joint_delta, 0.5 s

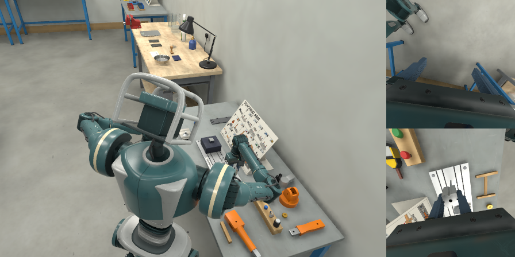R joints 51 31 -57 84 56 -95 1, 505 -189 903, 1 0 -100, -66 76 0, 30. L joints 69 58 -98 103 72 -67 3, 414 288 864, 0 0 -100, 71 70 0, 110. Torso joints 484. Base. Camera -504 -321 1956, 73 28 -62, 39 -92 5

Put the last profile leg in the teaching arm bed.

R494497497492494510497471 B500500500
